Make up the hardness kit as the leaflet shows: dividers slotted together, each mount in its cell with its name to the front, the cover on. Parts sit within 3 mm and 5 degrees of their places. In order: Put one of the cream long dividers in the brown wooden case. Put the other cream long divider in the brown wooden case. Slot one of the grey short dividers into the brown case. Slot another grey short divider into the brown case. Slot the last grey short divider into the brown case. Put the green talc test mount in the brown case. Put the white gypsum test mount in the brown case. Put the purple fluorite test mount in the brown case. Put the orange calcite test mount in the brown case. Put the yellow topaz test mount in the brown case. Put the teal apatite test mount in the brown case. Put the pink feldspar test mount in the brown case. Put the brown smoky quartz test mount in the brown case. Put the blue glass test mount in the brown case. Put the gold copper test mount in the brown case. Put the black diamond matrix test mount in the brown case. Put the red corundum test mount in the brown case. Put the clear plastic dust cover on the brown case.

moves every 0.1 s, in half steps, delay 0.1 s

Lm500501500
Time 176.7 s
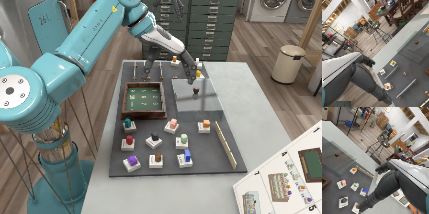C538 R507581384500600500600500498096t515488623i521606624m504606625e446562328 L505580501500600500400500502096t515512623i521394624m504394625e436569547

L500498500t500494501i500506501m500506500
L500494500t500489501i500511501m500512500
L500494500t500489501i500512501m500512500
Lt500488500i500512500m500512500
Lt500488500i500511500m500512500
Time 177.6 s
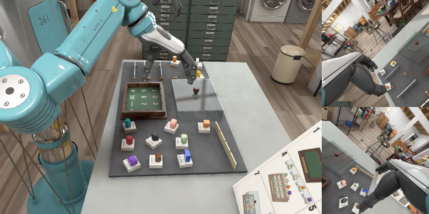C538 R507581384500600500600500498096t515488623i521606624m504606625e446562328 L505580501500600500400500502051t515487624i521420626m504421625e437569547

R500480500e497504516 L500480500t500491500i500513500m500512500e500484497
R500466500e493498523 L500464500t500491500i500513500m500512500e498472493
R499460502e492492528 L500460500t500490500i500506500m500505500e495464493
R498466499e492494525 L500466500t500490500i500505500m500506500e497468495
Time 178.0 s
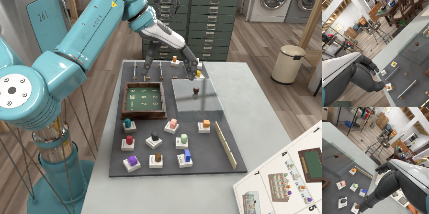C538 R507575384500600500600500498096t515488623i521606624m504606625e445561332 L505574501500600500400500502025t515476625i521436626m504435626e437563546

R500482500e495506525 L500482500t500496499i500505499m500503499e498484496
Re499514517 Lt501486495i499513496m500508497
Lt500499500i500502500m500501500
Lt500491498i500505499m500502500
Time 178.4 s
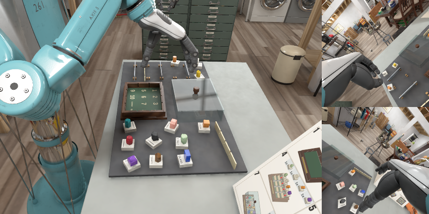C538 R507572384500600500600500498096t515488623i521606624m504606625e445563335 L505571501500600500400500502006t516464622i520445624m504441624e437562545

Lt499505503i501494502m500498502
R500500500 Lt499503502
B500499499
Lt500501500m500499500 B501496491
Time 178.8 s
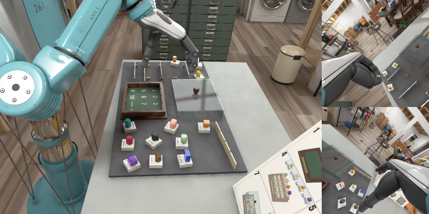C538 R507572384500600500600500498096t515488623i521606624m504606625e445562335 L505571501500600500400500502011t515466625i521441625m504440626e437561545

B502490478
B502483463
B503476450
B504471440
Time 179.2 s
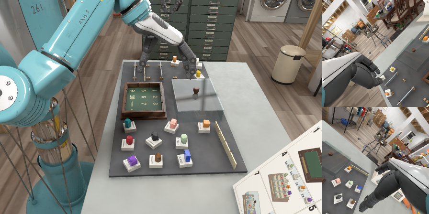C538 R503572370500600500599500490096t515488623i521606624m504606625e435562323 L511571486500600500401500511012t515467624i521440626m504439625e449561532

B504468433
B503467429
B503467429
B504468432
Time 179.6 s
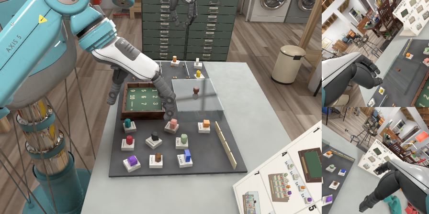C538 R488572332500600500595500469096t515488623i521606624m504606625e411562301 L520571445500600500405500531012t515467624i521440626m504439625e469561502

B504471438
B503476447
B502482459
B501488473
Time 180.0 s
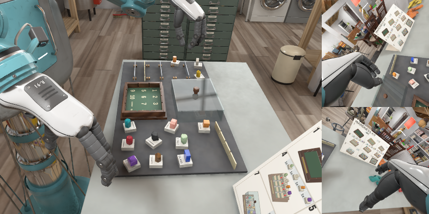C538 R469572303500600500588500453096t515488623i521606624m504606625e389562288 L520571409500600500412500547012t515467624i521440626m504439625e480561477

B501494488
hold
hold
hold
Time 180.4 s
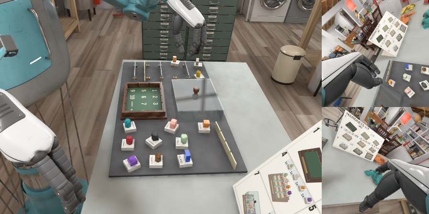C538 R464572299500600500586500450096t515488623i521606624m504606625e386562286 L519571402500600500414500550012t515467624i521440626m504439625e481561473

hold
hold
hold
hold
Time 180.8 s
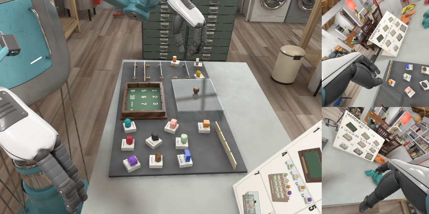C538 R464572299500600500586500450096t515488623i521606624m504606625e387562286 L519571402500600500414500550012t515467624i521440626m504439625e481561474

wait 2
L501500498
L512498495497496497500
L534496487491488495500e500512479
L561494481485478493500e498524459
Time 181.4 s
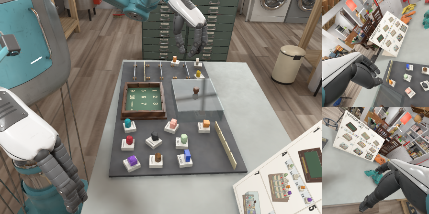C538 R464572299500600500586500450096t515488623i521606624m504606625e387562286 L521570401501600498413502548012t515467624i521440626m504439625e481562472

L585498478481470492500e495532444
L600506478479462490500e494534430
L605520482482456490500e488536416
L601540486487454494500e481536405
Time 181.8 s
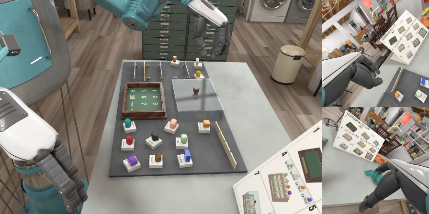C538 R464572299500600500586500450096t515488623i521606624m504606625e387562286 L537570397507599487405510530012t515467624i521440626m504439625e480567462

L586564489494454498500e473534399
L564584486502458501500e469530397
L540596481509466505500e464522401
L516600475515474507500e462514409
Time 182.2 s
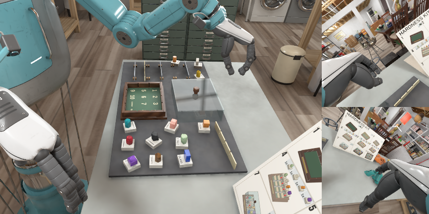C538 R464572299500600500586500450096t515488623i521606624m504606625e387562286 L556585394512598486401511495012t515467624i521440626m504439625e474575436

L495594469518482507500e462510421
L483580470516490506500e465506436
L482560474513494506500e472502453
L486536483e483500470
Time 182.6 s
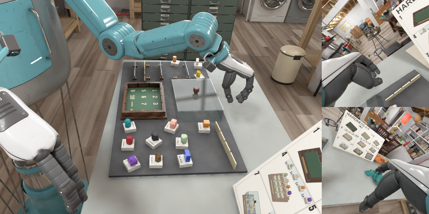C538 R464572299500600500586500450096t515488623i521606624m504606625e387562286 L555603389506600498401506485012t515467624i521440626m504439625e467576423

L494516492504500501500
hold
L500500500
hold
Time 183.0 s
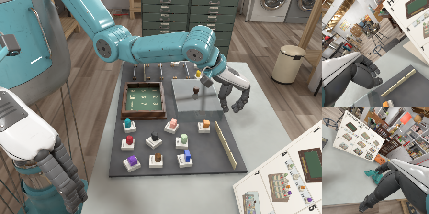C538 R464572299500600500586500450096t515488623i521606624m504606625e387562286 L554607387505600501401505485012t515467624i521440626m504439625e466576421

hold
L500522500e502504510
L500548500e505508522
L500574500e508508533
L500586500e511504533
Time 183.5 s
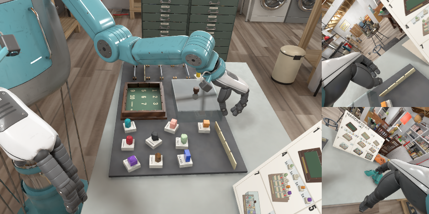C538 R464572299500600500586500450096t515488623i521606624m504606625e387562286 L554613387505600501401505485012t515467624i521440626m504439625e467577425

L499582502e506502521
L499562502497498500500e500502506
L500534500
hold
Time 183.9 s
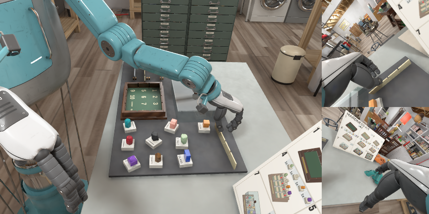C538 R464572299500600500586500450096t515488623i521606624m504606625e387562286 L554627387505600501401505484012t515467624i521440626m504439625e468577427

L500500500
hold
hold
hold
L500510500
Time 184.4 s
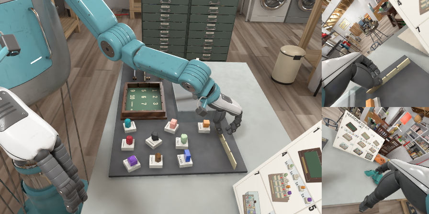C538 R464572299500600500586500450096t515488623i521606624m504606625e387562286 L553629387505600500401505484012t515467624i521440626m504439625e468577427

L501522498
L500532497503500500500
L501534498
L500526500
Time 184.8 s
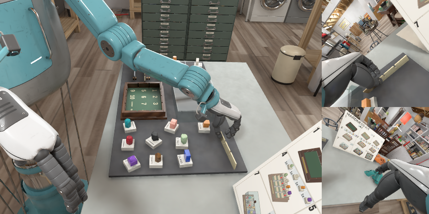C538 R464572299500600500586500450096t515488623i521606624m504606625e387562286 L553634387505600501401505484012t515467624i521440626m504439625e468576426

L500516500
hold
hold
hold
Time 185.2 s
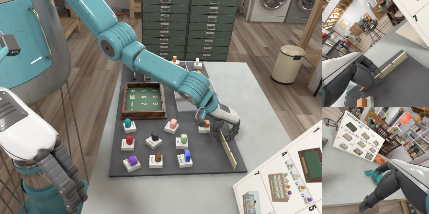C538 R464572299500600500586500450096t515488623i521606624m504606625e387562286 L554637387505600501401505484012t515467624i521440626m504439625e469576425

L500502500t500495500i500506500m500505500
hold
Lt500495500i500506500m500506500
Lt500495500i500506500m500506500
Lt500496500m500506500
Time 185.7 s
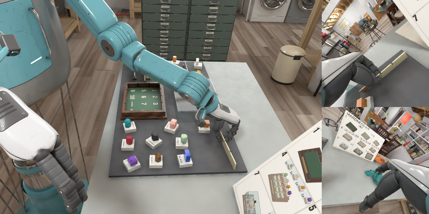C538 R464572299500600500586500450096t515488623i521606624m504606625e387562286 L554637387505600501401505484002t515462624i521445626m504445626e469576425

Lt500498499i499503498m500501499
Lt501496498i499503498
Lt501495498
Li500502499
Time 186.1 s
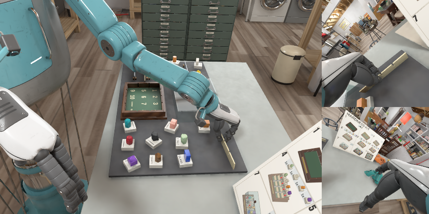C538 R464572299500600500586500450096t515488623i521606624m504606625e387562286 L554637387505600501401505484000t515462624i521447626m504446625e469576425

hold
hold
L500474500
L500448500
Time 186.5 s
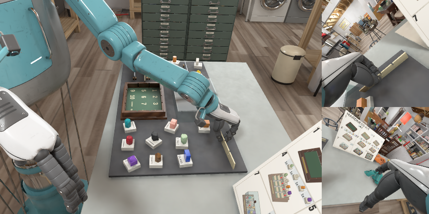C538 R464572299500600500586500450096t515488623i521606624m504606625e387562286 L554637387505600501401505484000t515461624i521446626m504445625e469576425

L497428503e499510520
L492424509e506508534
L476448522e503514555
L458476537499502502500e487528568
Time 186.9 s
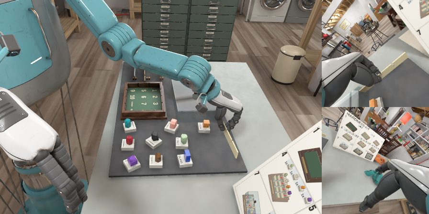C538 R464572299500600500586500450096t515488623i521606624m504606625e387562286 L552622388506600501401506484000t515461624i521446626m504445625e469578433

L431496562500504503500e455548577
L413500581e432556586
L398502595502502504500e421550599
L392502602500502506500e418538609
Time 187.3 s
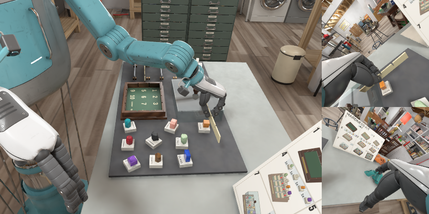C538 R464572299500600500586500450096t515488623i521606624m504606625e387562286 L537620401505600501401505486000t515461624i521446626m504445625e456589451

L391504604500502506500e413524612
L389504603502502504500e407510612
L389504603502502504500
L392506600502502504500
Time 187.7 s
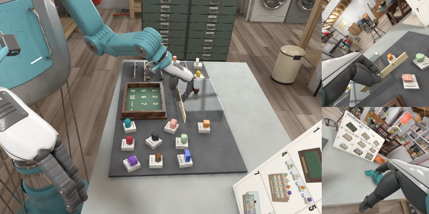C538 R464572299500600500586500450096t515488623i521606624m504606625e387562286 L517621420503600501401503488000t515461624i521446626m504445625e442592468

L404516589502502504500
L421526574
L446526551500502503500
L467522532
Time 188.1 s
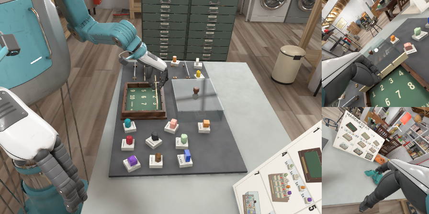C538 R464572299500600500586500450096t515488623i521606624m504606625e387563286 L496624438501600501401501490000t515461624i521446626m504445625e421587487

L484512515502500501500
hold
hold
hold
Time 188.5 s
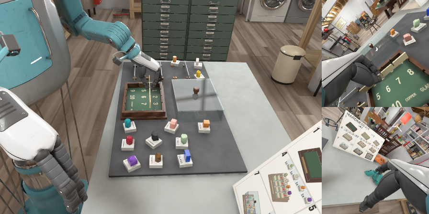C538 R464572299500600500586500450096t515488623i521606624m504606625e387562286 L492626442500600502400500490000t515461624i521446626m504445625e415584491

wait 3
L498502499504500498500
L498504499508500494500
L497506497
L497508500
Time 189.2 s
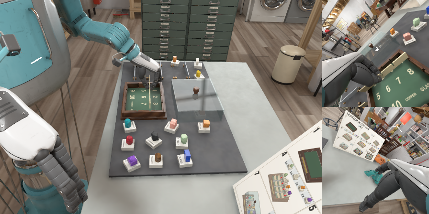C538 R464572299500600500586500450096t515488623i521606624m504606625e387562286 L492627442502600504401502490000t515461624i521446626m504445625e415585490

L497510500e500498503
L500508500e502498501
L501506498e503500500
L504506498
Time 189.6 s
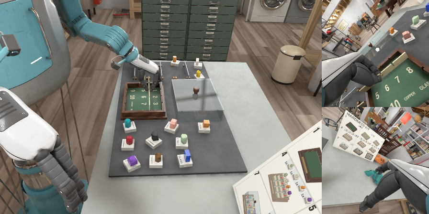C538 R464572299500600500586500450096t515488623i521606624m504606625e387562286 L491629442503600505401503490000t515461624i521446626m504445625e414585490

L501506498
L498506499
L497506500498498499500
L502506501496500499500
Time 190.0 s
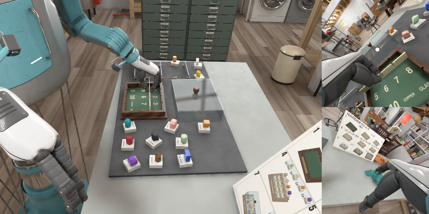C538 R464572299500600500586500450096t515488623i521606624m504606625e387563286 L492630442503600505401503490000t515461624i521446626m504445625e414585490

L502504501496500499500
L500502503497500500500t500497499
L499502502
hold
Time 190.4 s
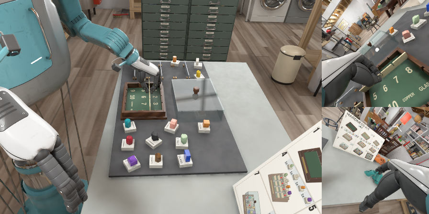C538 R464572299500600500586500450096t515488623i521606624m504606625e387563286 L492631442503600503401504490000t515461624i521446626m504445625e414584491

hold
hold
L500506500
L500512500498500499500
L500514500
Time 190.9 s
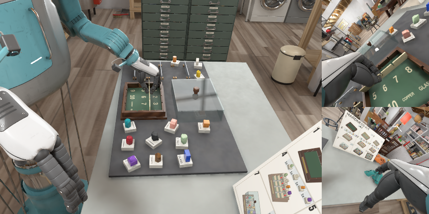C538 R464572299500600500586500450096t515488623i521606624m504606625e387563286 L492632442504600502401504490000t515461624i521446626m504445625e413584491

L500514500
L500512500
L500510500
L500506500
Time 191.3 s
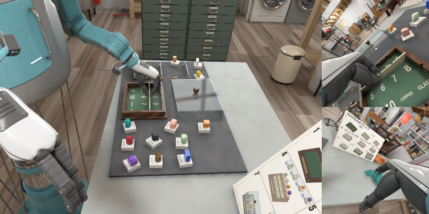C538 R464572299500600500586500450096t515488623i521606624m504606625e387563286 L492635442504600502401504490000t515461624i521446626m504445625e412585490

hold
hold
L500502500
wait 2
Lt500498499i500502499
Lt500499500i500501500
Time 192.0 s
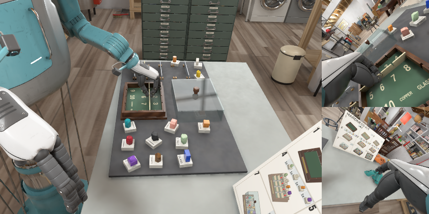C538 R464572299500600500586500450096t515488623i521606624m504606625e387563286 L492635442504600502401504490000t515461624i521447625m504445625e412585490

Lt500501500i500499500m500499500
Lt500501500i500499500m500498500
Lt500502500i500498500m500497500
Lt500503500i500497500m500497500
Lt500504500i500496500m500496500
Li500495500
Lt501502500
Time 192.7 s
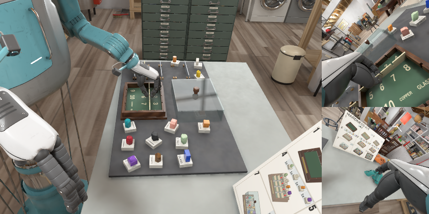C538 R464572299500600500586500450096t515488623i521606624m504606625e387563286 L492635442504600502401504490009t514465624i521442625m504441625e412585490

Lm500499500
L500496500
L500480500
L500460500
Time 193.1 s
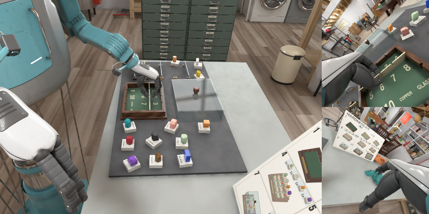C538 R464572299500600500586500450096t515488623i521606624m504606625e387563286 L492634442504600502401504490012t515466624i521439626m504440625e412585490

L500436500
L500418500e522492514
L500408500e532494512
L500412500e535498506
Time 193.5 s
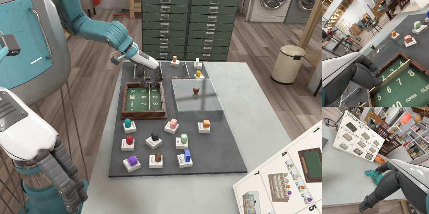C538 R464572299500600500586500450096t515488623i521606624m504606625e387562286 L492620442504600502401504490012t515466624i521439626m504440625e416583493

L500440500
L503474500
hold
hold
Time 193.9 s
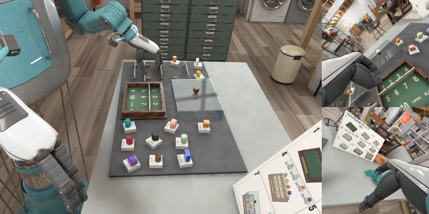C538 R464572299500600500586500450096t515488623i521606624m504606625e387562286 L492609442504600502401504490012t515466624i521439626m504440625e420583493

hold
L506500524
L513502553
L516504595
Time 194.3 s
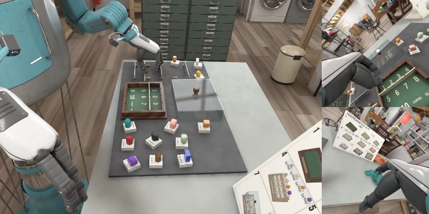C538 R464572299500600500586500450096t515488623i521606624m504606625e387562286 L493610446504600502401504490012t515466624i521439626m504440625e418581496

L515508628498502499500
L502524643
L484546642500502497500
L462566631500502497500e406448509
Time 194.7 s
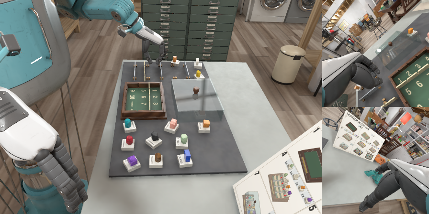C538 R464572299500600500586500450096t515488623i521606624m504606625e387562286 L495612468504600501400504491012t515466624i521439626m504440625e407570506

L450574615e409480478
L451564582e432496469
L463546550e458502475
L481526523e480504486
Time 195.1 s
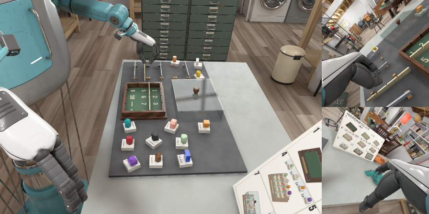C538 R464572299500600500586500450096t515488623i521606624m504606625e387562286 L485627493505600501400505492012t515466624i521439626m504440625e388563503

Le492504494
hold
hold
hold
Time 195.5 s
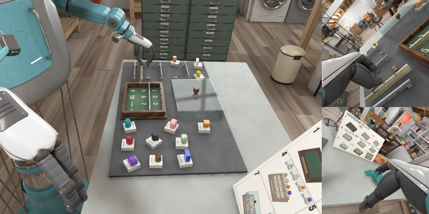C538 R464572299500600500586500450096t515488623i521606624m504606625e387562286 L483629495505600501400505492012t515466624i521439626m504440625e387563502

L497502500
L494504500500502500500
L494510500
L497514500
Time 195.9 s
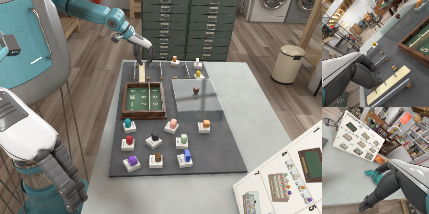C538 R464572299500600500586500450096t515488623i521606624m504606625e387562286 L483630495505600501400505493012t515466624i521439626m504440625e387563502

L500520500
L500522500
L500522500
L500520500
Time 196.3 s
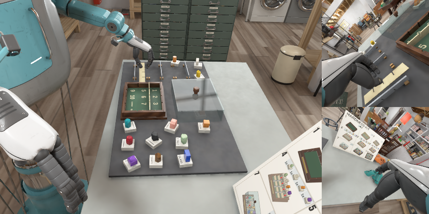C538 R464572299500600500586500450096t515488623i521606624m504606625e387562286 L482634495505600501400505493012t515466624i521439626m504440625e387565501

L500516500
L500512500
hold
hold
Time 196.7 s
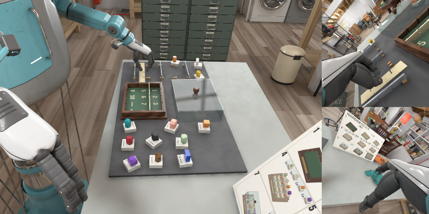C538 R464572299500600500586500450096t515488623i521606624m504606625e387562286 L482637495505600501400505493012t515466624i521439626m504440625e388566500

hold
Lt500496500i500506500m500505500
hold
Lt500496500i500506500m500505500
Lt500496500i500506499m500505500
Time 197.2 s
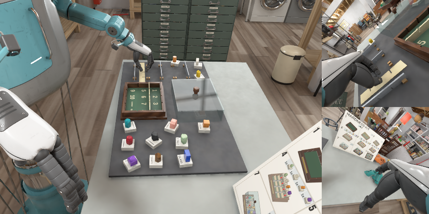C538 R464572299500600500586500450096t515488623i521606624m504606625e387562286 L482637495505600501400505493006t515464624i521443626m504443625e388566500

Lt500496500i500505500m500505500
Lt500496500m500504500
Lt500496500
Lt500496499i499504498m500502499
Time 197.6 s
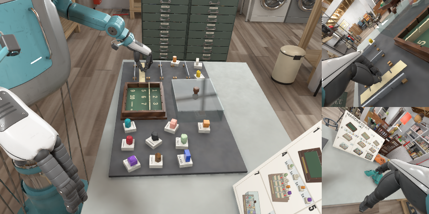C538 R464572299500600500586500450096t515488623i521606624m504606625e387562286 L482637495505600501400505493000t515460624i522448626m504448625e388566500

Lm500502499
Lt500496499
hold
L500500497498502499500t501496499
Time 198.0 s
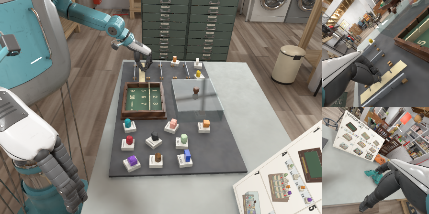C538 R464572299500600500586500450096t515488623i521606624m504606625e387562286 L482637495505600501400505493000t515459624i521449625m504450625e388566500

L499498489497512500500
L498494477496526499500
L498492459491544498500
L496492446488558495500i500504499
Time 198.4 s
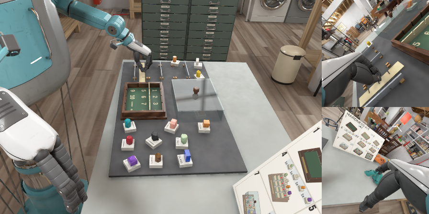C538 R464572299500600500586500450096t515488623i521606624m504606625e387562286 L482636492506600499400506502000t515458624i521449625m504450625e389562504

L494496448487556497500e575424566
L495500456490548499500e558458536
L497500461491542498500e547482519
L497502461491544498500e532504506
